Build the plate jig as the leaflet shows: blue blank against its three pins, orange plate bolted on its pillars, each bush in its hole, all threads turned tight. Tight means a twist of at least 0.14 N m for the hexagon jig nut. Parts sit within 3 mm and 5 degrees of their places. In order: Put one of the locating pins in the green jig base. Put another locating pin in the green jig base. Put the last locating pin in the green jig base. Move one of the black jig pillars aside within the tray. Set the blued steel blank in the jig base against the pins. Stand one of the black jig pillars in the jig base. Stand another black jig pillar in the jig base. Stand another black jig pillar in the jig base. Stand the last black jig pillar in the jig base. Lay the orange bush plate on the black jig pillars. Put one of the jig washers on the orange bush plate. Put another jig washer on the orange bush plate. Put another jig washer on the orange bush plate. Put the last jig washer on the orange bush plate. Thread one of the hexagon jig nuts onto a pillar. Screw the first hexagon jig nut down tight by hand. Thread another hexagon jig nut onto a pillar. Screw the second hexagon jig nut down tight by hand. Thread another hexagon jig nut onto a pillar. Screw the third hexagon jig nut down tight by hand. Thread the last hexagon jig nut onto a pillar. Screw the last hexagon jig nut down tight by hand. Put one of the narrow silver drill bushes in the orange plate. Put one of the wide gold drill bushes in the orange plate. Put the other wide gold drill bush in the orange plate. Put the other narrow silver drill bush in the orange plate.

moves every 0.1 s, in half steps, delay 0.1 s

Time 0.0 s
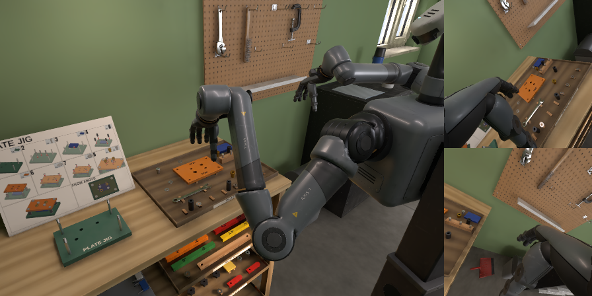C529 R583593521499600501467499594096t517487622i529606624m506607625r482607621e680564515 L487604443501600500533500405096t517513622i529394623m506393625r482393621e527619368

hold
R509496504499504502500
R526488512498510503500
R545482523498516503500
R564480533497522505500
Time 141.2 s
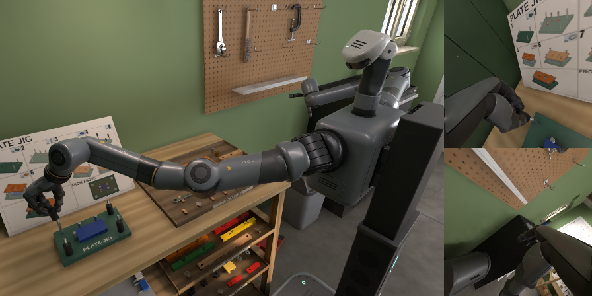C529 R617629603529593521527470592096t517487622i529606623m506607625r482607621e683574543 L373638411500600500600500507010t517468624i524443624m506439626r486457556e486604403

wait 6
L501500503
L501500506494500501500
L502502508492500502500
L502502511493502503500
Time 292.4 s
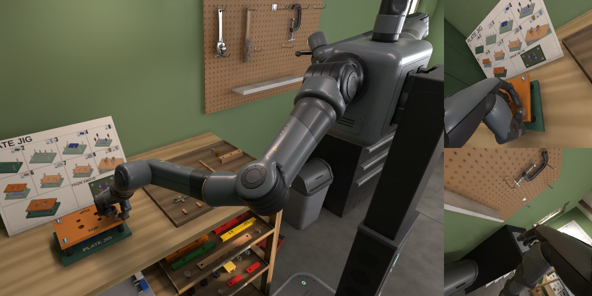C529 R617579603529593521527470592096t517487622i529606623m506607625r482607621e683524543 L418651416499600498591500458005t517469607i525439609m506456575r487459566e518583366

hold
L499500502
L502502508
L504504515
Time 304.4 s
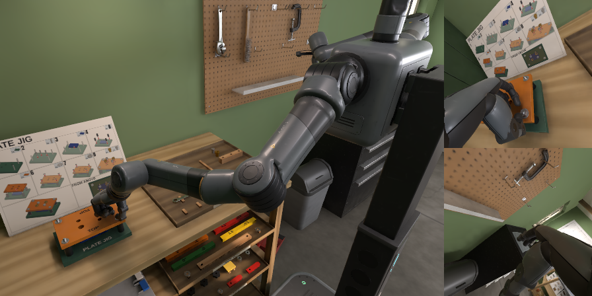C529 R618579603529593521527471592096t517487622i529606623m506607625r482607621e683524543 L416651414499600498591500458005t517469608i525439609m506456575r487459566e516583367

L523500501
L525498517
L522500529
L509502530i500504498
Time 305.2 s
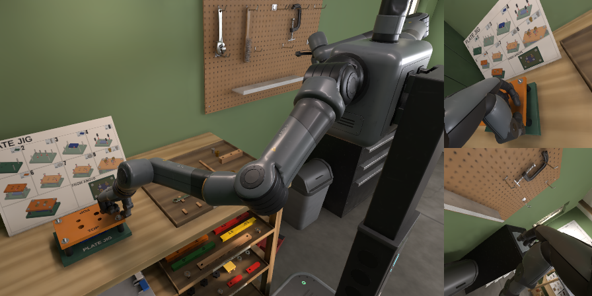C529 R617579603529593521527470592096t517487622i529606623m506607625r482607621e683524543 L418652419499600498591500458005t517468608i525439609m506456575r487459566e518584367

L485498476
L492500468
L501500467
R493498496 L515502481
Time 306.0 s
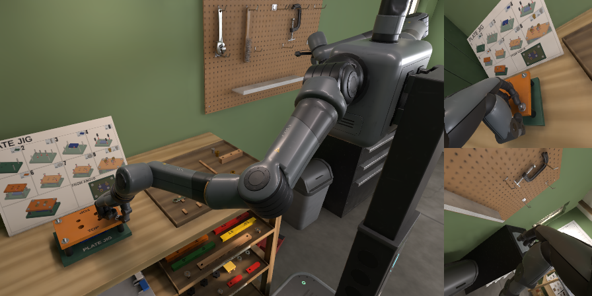C529 R617579603529593522527470592096t517487622i529606623m506607625r482607621e682524544 L420651414499600499591500458006t517468608i525437610m506456575r487459566e520583364

R503500499 L485500504
R499498497 L483500496
R497498498 L492502494
hold
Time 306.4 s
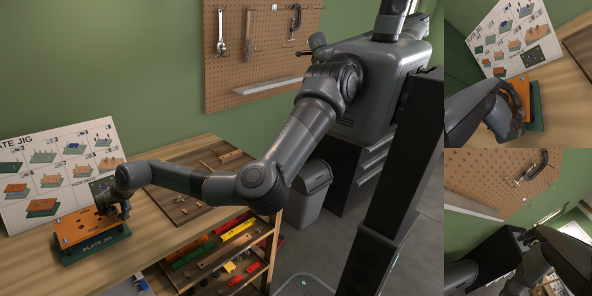C529 R617579603529593521527470592096t517487622i529606623m506607625r482607621e683524543 L418651416499600498591500458005t517468608i525439609m506456575r487459566e518583366

hold
hold
hold
L503498499503486499500t501505500i501495500
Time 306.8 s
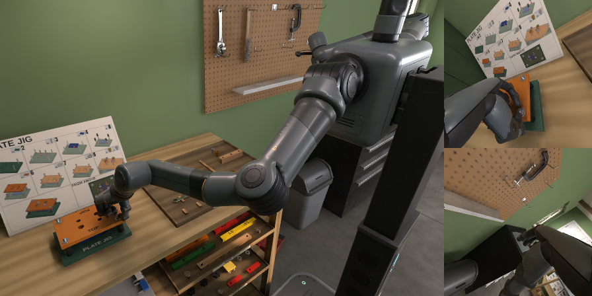C529 R618579603529593521527470592096t517487622i529606623m506607625r482607621e683524543 L418651416499600498591500458005t517468608i525439609m506456575r487459566e518583366

L503496499505470496500
L503496499502464497500t500504500
L500498500501466498500
L501500498500466500500
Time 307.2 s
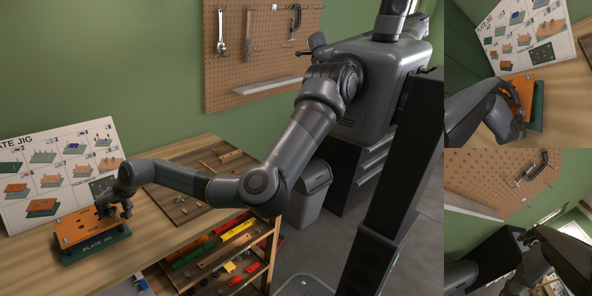C529 R617579603529593521527470592096t517487622i529606623m506607625r482607621e683524543 L418651416501600501597499477012t517473608i526434609m506456575r487459566e520587368

L503500499500466500500e507518514
L503500499499468502500
L501500498497468501500
L502502497498466499500
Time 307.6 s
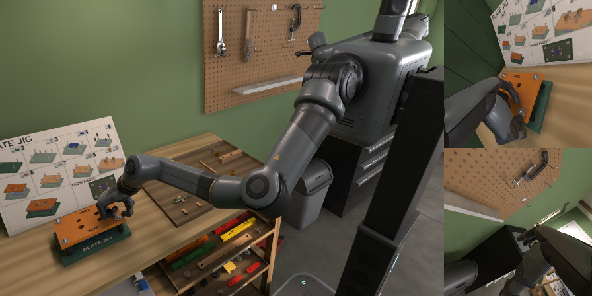C529 R617579603529593521527470592096t517487622i529606623m506607625r482607621e683524543 L419651416501600501600499502012t517473608i526434609m506456575r487459566e521591371

L503502499498466499500
L503500499500466500500
L503500499500466500500
L503500499498466499500
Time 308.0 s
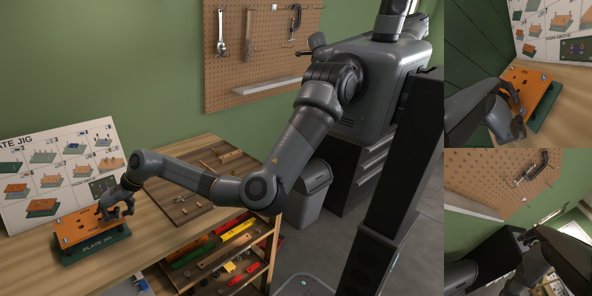C529 R617579603529593521527470592096t517487622i529606623m506607625r482607621e683524543 L419651415501600501596499527012t517473608i526434609m506456575r487459566e522595376

L503502499498466499500
L502500501500466500500
L502500501500468500500
L501500498498474499500
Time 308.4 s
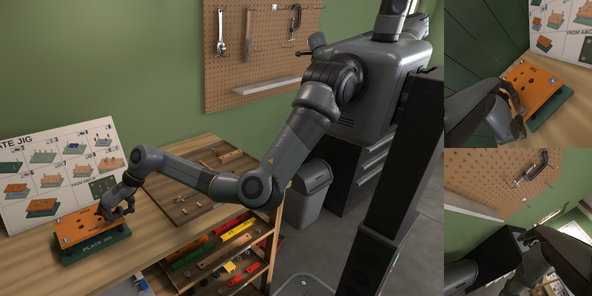C529 R617579603529593521527470592096t517487622i529606623m506607625r482607621e683524543 L419651416501600501586499551012t517473608i526434609m506456575r487459566e520598382

L502500501498480499500
L502502501498486499500
L500500500500492500500
hold
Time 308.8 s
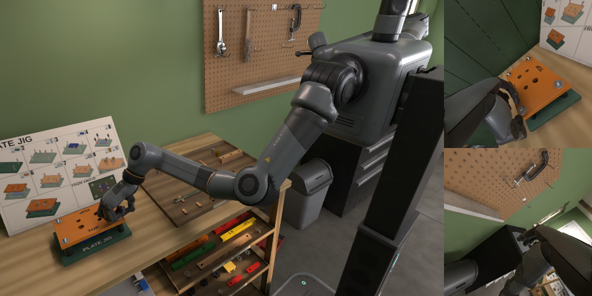C529 R617579603529593521527470592096t517487622i529606623m506607625r482607621e683524543 L419651416501600500579499562012t517473608i526434609m506456575r487459566e519599387

hold
hold
L496504502t500499500i500501500
L492506502499500502500t501496499i500503499m500500498r500500499
L492504502t500499500i500501500m500501500r500500501
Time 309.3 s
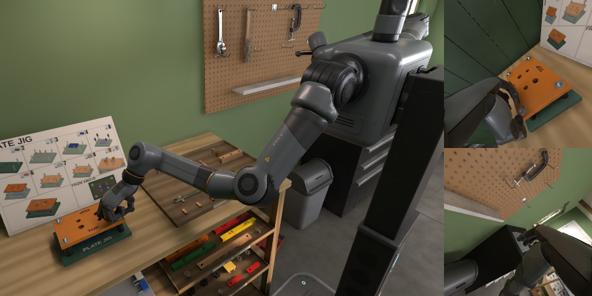C529 R617579603529593521527470592096t517487622i529606623m506607625r482607621e683524543 L419651416501600501578499562011t517473608i526435609m506456575r487459566e519599388

L496502502499500502500t500497499i500502499m500500499r500500499
L499502502t500501501i500499501m500500501r500500501
L500502500499498502500
Li500499501
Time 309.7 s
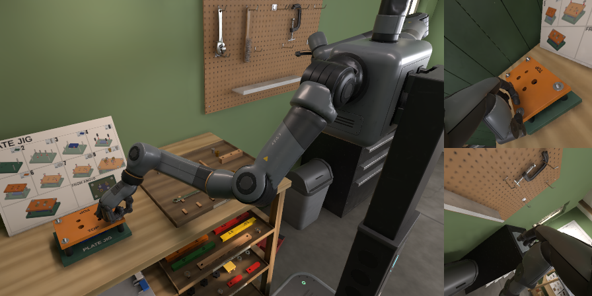C529 R617579603529593521527470592096t517487622i529606623m506607625r482607621e683524543 L418652416500600500578500562009t517471607i526436609m506456574r487459566e518599389

Lt500501500
hold
Lt500495500i500505500
Lt500495500
Li500505500
Li500505500
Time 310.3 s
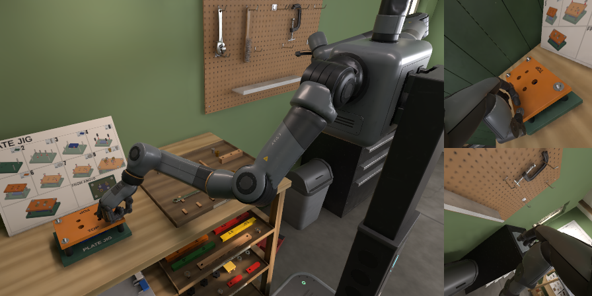C529 R617579603529593521527470592096t517487622i529606623m506607625r482607621e683524543 L418652416500600499578501563005t517468608i525439609m506456575r487459567e518599389

Lt500504500i500505500
Li500505500
L500500500
Lt501495498i500504497m500500499r500500499
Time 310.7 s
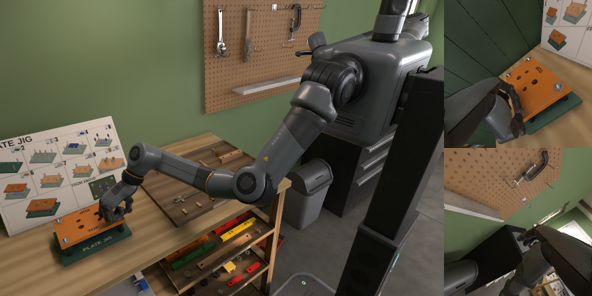C529 R617579603529593521527470592096t517487622i529606623m506607625r482607621e683524543 L418652416499600499578501563004t517470608i525444610m506456575r487459567e518599389

Lt501488496i499508494m500500497r500500497
Lt502484493i499513490
Li499513491m500500497r500500497
Lt501489495i499511493m500500497r500500497
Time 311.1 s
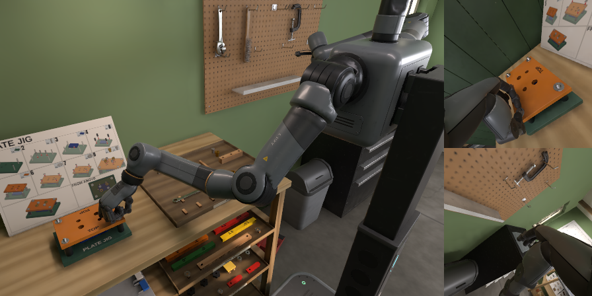C529 R617579603529593521527470592096t517487622i529606623m506607625r482607621e683524543 L418652416500600500578501563001t518468607i525444609m506456572r487459564e518599389

Lt501488494i499512491m500500497r500500497
Li499513491m500500497r500500497
Lt502487494m500500497r500500497
Lm500500497
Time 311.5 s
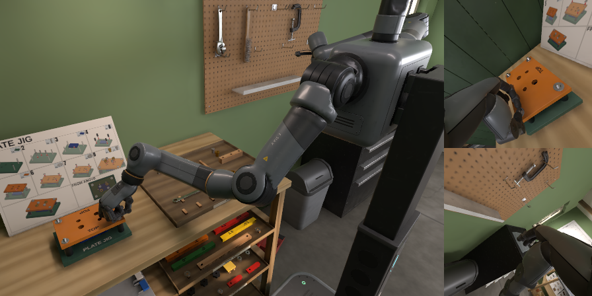C529 R617579603529593521527470592096t517487622i529606623m506607625r482607621e683524543 L418652416500600500578501563001t517468607i525444609m506456569r487459561e518599389

Lm500500497r500499498
Lt502486493i499514490m500500497r500499498
Lt503485492i499515489m500499498
L500500500500510500500r500499499
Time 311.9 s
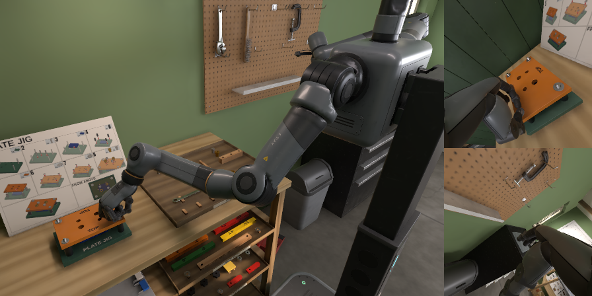C529 R617579603529593521527470592096t517487622i529606623m506607625r482607621e683524543 L418652416500600500578501563001t517468607i525444609m506456565r487458558e518599389

L500500500500524500500
L500498500500534500500e511488462
L500498500500538500500
L500498500500540500500
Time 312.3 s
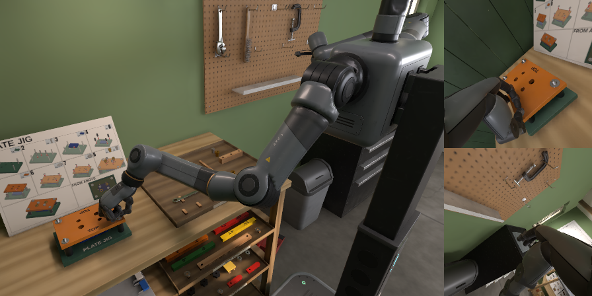C529 R617579603529593521527470592096t517487622i529606623m506607625r482607621e683524543 L418652416500600500586500551002t518467607i525444609m506455564r486458557e519598384

L502498501500540500500
L502498501500538500500
L502498501500538500500
L502498501500540500500
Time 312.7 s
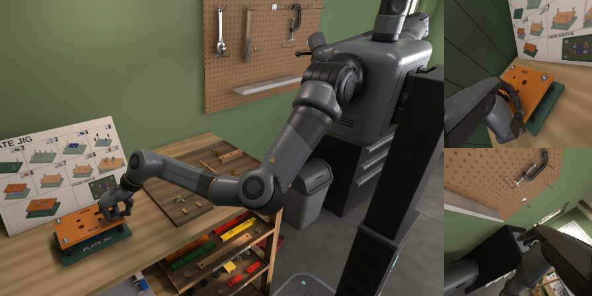C529 R617579603529593521527470592096t517487622i529606623m506607625r482607621e683524543 L418652416500600499597500524002t518467607i525444609m506455564r486458557e521595377

L502498501500540500500
L502498501502540501500e498472467
L502496501502538501500
L502496501500538500500
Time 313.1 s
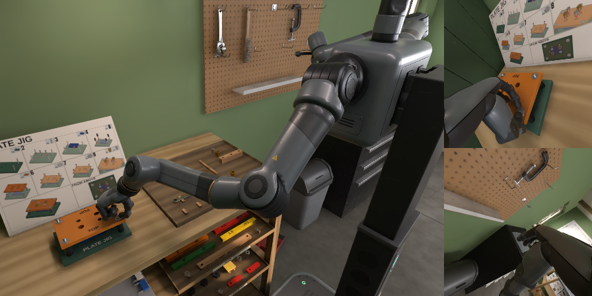C529 R617579603529593521527470592096t517487622i529606623m506607625r482607621e683524543 L418652416500600500600500495002t518467607i525444609m506455564r486458557e521591371

L502496501500540500500
L502496501500540500500
L502496501500540500500
L503496502500540500500
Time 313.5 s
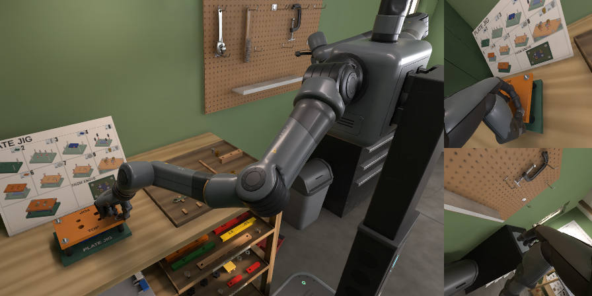C529 R617579603529593521527470592096t517487622i529606623m506607625r482607621e683524543 L417652416500600500594500467001t518467608i525444609m506455564r486458557e518584366

L503496502500538500500
L502496501500530500500
L502498501500500500500
hold
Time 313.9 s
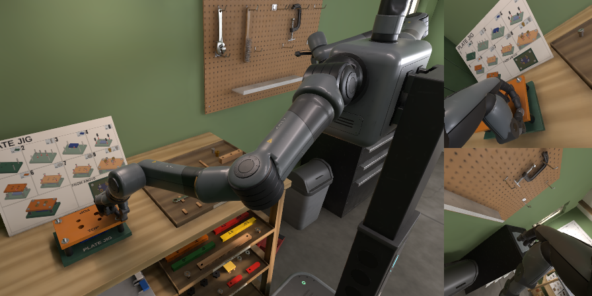C529 R617579603529593521527470592096t517487622i529606623m506607625r482607621e683524543 L417652416500600500583500443002t518467608i525444609m506455564r486458557e514577365

hold
hold
hold
L503498499500502500500
L503498499500516500500
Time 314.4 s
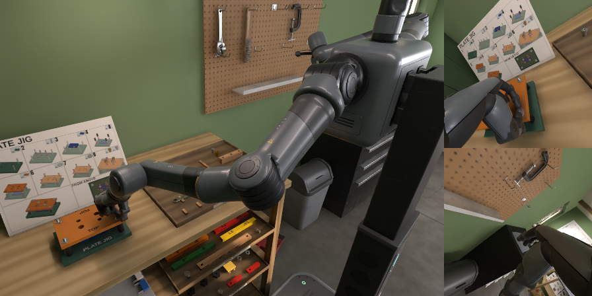C529 R617579603529593521527470592096t517487622i529606623m506607625r482607621e683524543 L417652416500600500585500447001t518467608i525444609m506455564r486458557e515578365

L502498501500530500500
L502498501500536500500
L503498499500536500500
L503498499500536500500
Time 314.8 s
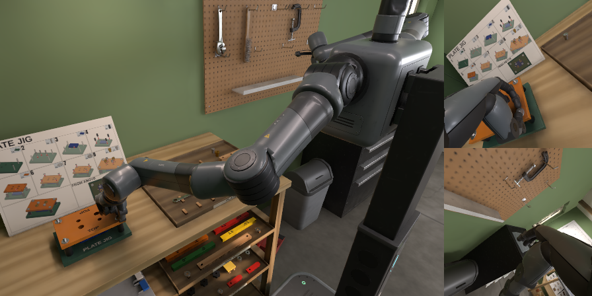C529 R617579603529593521527470592096t517487622i529606623m506607625r482607621e683524543 L417652416500600500573500431002t518468608i525444609m506455564r486458557e512575365

L503498499500536500500
L502498501500538500500
L502498501500534500500
L503498499500522500500
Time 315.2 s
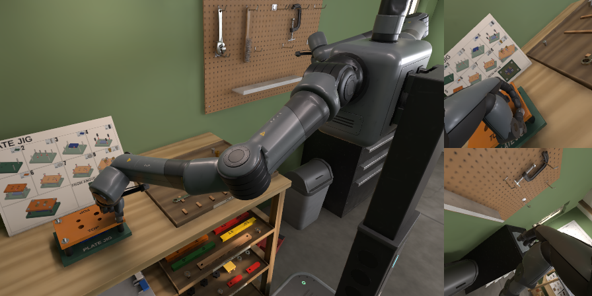C529 R617579603529593521527470592096t517487622i529606623m506607625r482607621e683524543 L417652416500600500553500415003t519468608i525444610m506455564r486458557e509575369

Lt500484491
hold
hold
L501498498500516500500
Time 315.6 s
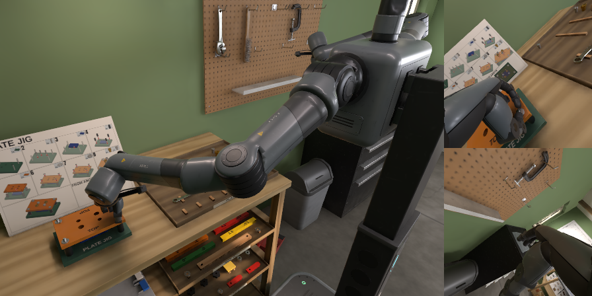C529 R617579603529593521527470592096t517487622i529606623m506607625r482607621e683524543 L417652416500600500547500412003t519468608i525444610m506455564r486458557e508576371

L501498498500530500500
L501498498500522500500
hold
L503498499499502502500
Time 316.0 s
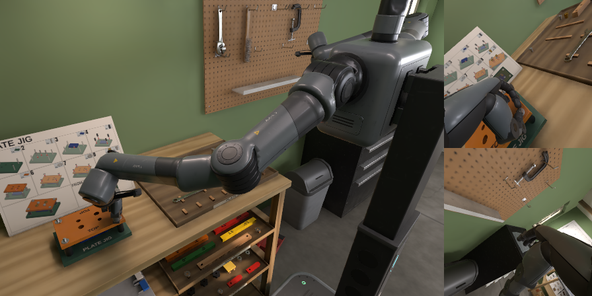C529 R617579603529593521527470592096t517487622i529606623m506607625r482607621e683524543 L417652416500600500535500406003t518468608i525443610m506455564r486458557e505576374

hold
hold
Lt501487494i499512492
Lt500496498i500504498
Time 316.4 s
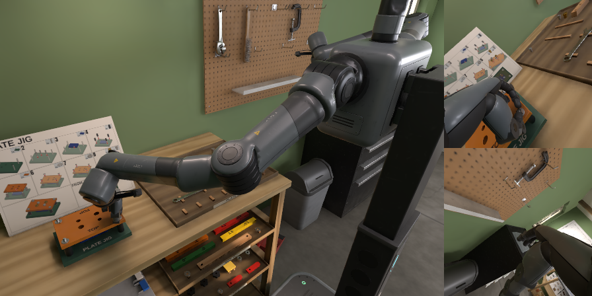C529 R617579603529593521527470592096t517487622i529606623m506607625r482607621e683524543 L417652416499600500534500406003t518468608i525443610m506455564r486458557e505576374

Lt500501500i500499500
Lt500502500
Lt500503500i500498500
Lt500503500i500497500
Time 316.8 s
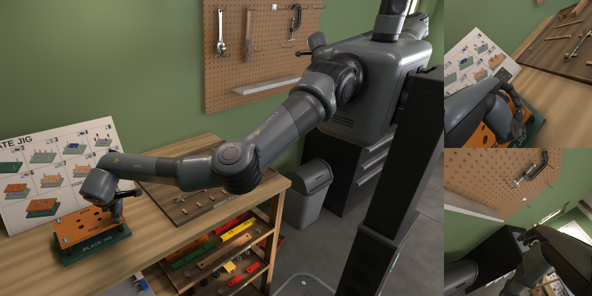C529 R617579603529593521527470592096t517487622i529606623m506607625r482607621e683524543 L418652416499600500534500406004t518469608i525442610m506455564r486458557e506576374

Lt500505500i501493500m500500502r500501502
Lt500503500i501493499m500501505r500501505
Lt500501500m500502507r500502506
Li500499500m500501507r500501506
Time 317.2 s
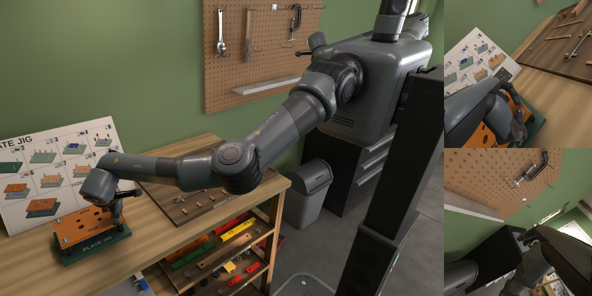C529 R617579603529593521527470592096t517487622i529606623m506607625r482607621e683524543 L418652416499600500534500406012t518474608i526435609m506456567r487459560e506576374

Lm500500505r500501505
Lm500499503
Lm500500502
hold
Lm500500501
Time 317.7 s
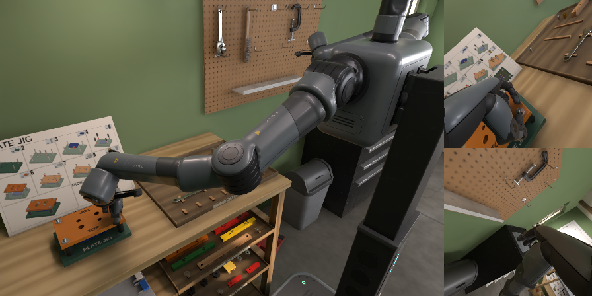C529 R617579603529593521527470592096t517487622i529606623m506607625r482607621e683524543 L418652416499600500534500406011t518473608i526435609m506457574r487460566e506576374

L500500500501498498500i500499500
L498498499499484497500
L496496499499470497500
L497496501498464499500
L500498500500464500500
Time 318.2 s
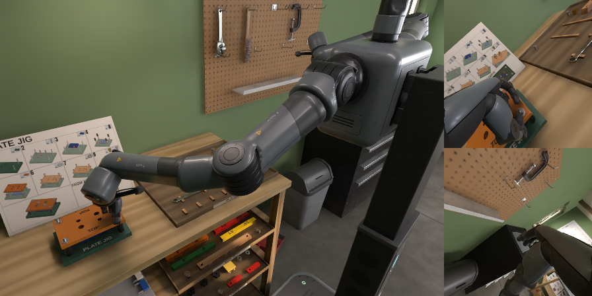C529 R617579603529593521527470592096t517487622i529606623m506607625r482607621e683524543 L417652416501600500545499411011t518473608i526434609m506456575r487460566e507576372

L501500498500464500500
L501500498499462502500e512484474
L502500501499462502500
L502500501500462500500
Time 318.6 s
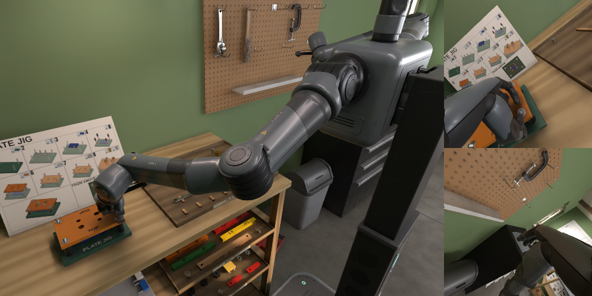C529 R617579603529593521527470592096t517487622i529606623m506607625r482607621e683524543 L417651416501600499567499426011t518473608i526434609m506456575r487460566e510573366

L502502501502462501500
L500502500502464501500
L500500500500464500500
L500500500500462500500
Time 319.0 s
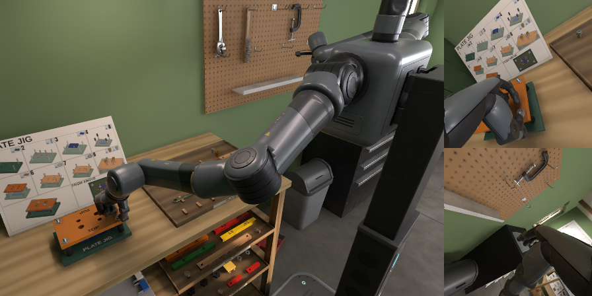C529 R617579603529593521527470592096t517487622i529606623m506607625r482607621e683524543 L417651416501600500585499447011t518473608i526434609m506456575r487460566e513574364

L501500498499462502500
L501500498499462502500
L499500497500462500500
L500500500500462500500
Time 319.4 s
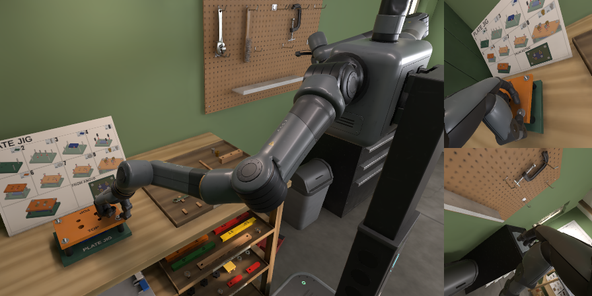C529 R617579603529593521527470592096t517487622i529606623m506607625r482607621e683524543 L417651416500600500596500472011t518473608i526434609m506456575r487460566e517581365

L500500500499462502500
L500500500499464502500
L500500500500464500500
L501502498500464500500
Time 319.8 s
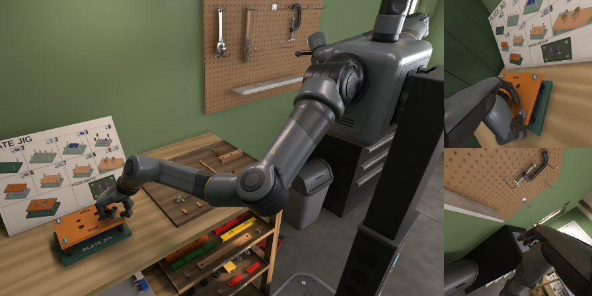C529 R617579603529593521527470592096t517487622i529606623m506607625r482607621e683524543 L417651416500600500600500500011t518473608i526434609m506456575r487460566e519587369

L503502499500462500500
L502500501500464500500
L500500500500470500500
L500500500500478500500
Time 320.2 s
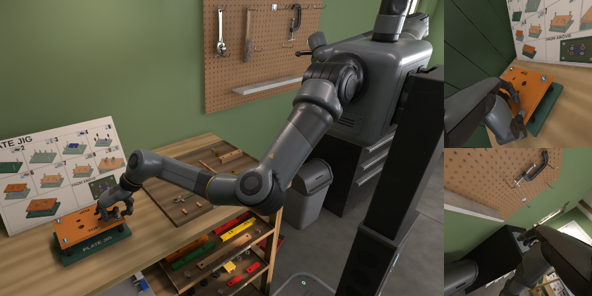C529 R617579603529593521527470592096t517487622i529606623m506607625r482607621e683524543 L418651416500600501596500527011t518473608i526434609m506456575r487460566e519592375

L502500501500486500500
L500500500497492501500
hold
L500500500
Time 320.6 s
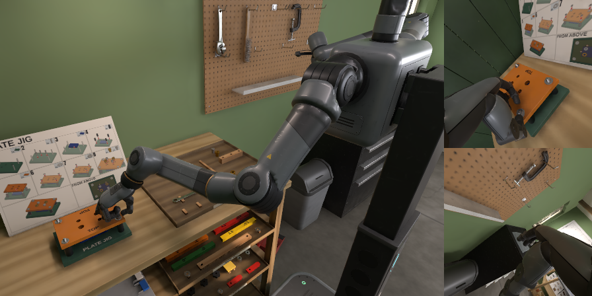C529 R617579603529593521527470592096t517487622i529606623m506607625r482607621e683524543 L418651416500600500592500539011t518473608i526434609m506456575r487460566e518594378

hold
hold
L502502501500498500500t499499500i500501500
hold
L502502501
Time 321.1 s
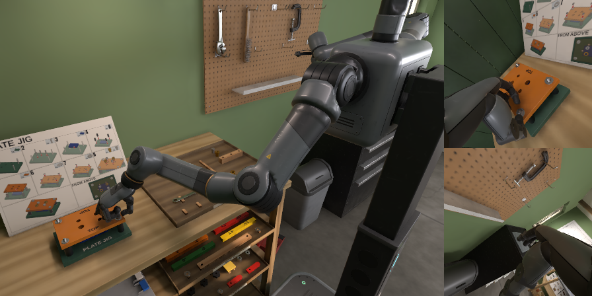C529 R617579603529593521527470592096t517487622i529606623m506607625r482607621e683524543 L418652416500600500592501539011t517473608i526435609m506456575r487460566e518594378

L502500501501498498500
Lt500496500i499506500
L501500498
Li499506499
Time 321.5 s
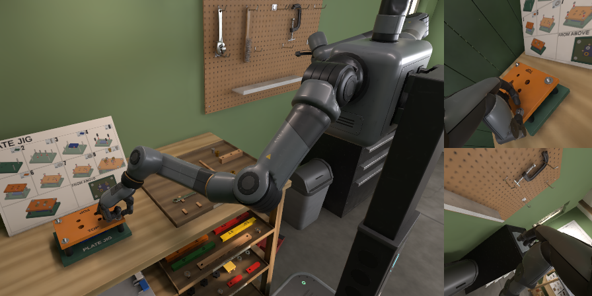C529 R617579603529593521527470592096t517487622i529606623m506607625r482607621e683524543 L418652416500600500591500540007t517470608i525438610m506456575r487460566e518594379

L500500500t500498500i499506500
Li499505500
Lt500498500i500503500
Lt500496500i500500499
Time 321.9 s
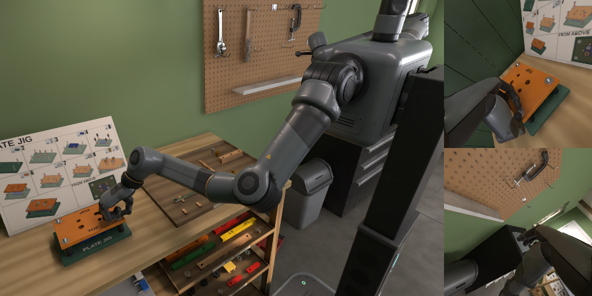C529 R617579603529593521527470592096t517487622i529606623m506607625r482607621e683524543 L418652416500600500591500540001t517467608i525444610m506456575r487460566e518594379

Lt500499500
Lt501495497i499507496m500500499r500500499
Lt502489494i499514492m500500497r500500497
Lt503484491i499518488
Li499517489m500500497r500500497
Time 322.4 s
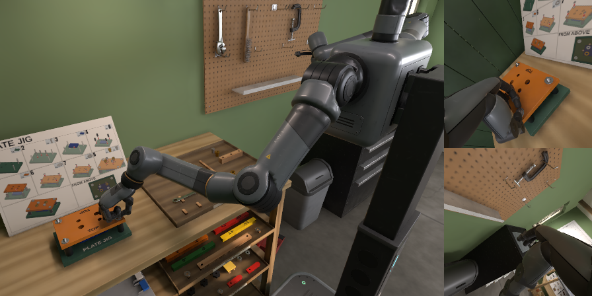C529 R617579603529593521527470592096t517487622i529606623m506607625r482607621e683524543 L418652416500600500592500540000t517467608i525444610m506456573r487460564e518594379

Lt503483491i499518489m500500497r500500497
Lm500500497r500500497
Lm500500497r500500497
hold
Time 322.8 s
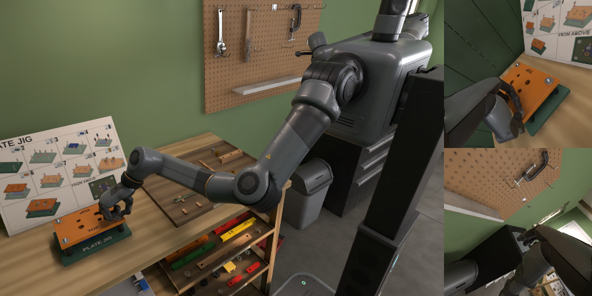C529 R617579603529593521527470592096t517487622i529606623m506607625r482607621e683524543 L418652416500600500592500540000t517467608i525444610m506456569r487460561e518594379

Li499517488m500500497r500499498
hold
Lm500500497r500499498
L503500499500508500500
L500500500500524500500
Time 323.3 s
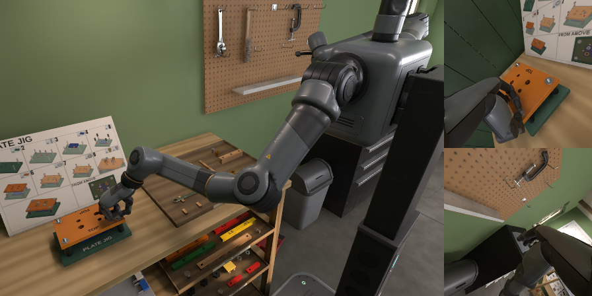C529 R617579603529593521527470592096t517487622i529606623m506607625r482607621e683524543 L418652416500600500591500540000t517467608i525444610m506456566r487459558e518594379

L500500500500536500500t503483490m500499499r500498499
L501500498500540500500e503478466
L500500500500534500500
L500500500500496500500
